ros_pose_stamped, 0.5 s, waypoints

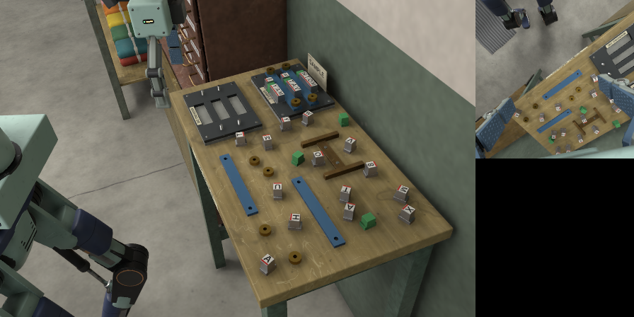R 419 101 1144, 0 0 -100, 0 100 0, 138. Base. Camera 638 -627 1622, -11 73 -68, 99 6 -9
pose: {position: {x: 0.4188, y: 0.1007, z: 1.1441}, orientation: {x: 0.000, y: 1.000, z: 0.000, w: 0.002}}
gripper: {position: 0.1380}
base: {forward: 0.0000, left: 0.0000, turn_left: 0.000}

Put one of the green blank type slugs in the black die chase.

pose: {position: {x: 0.4208, y: 0.1000, z: 1.1432}, orientation: {x: 0.000, y: 1.000, z: 0.000, w: 0.002}}
base: {forward: 0.0997, left: -0.0379, turn_left: 0.221}
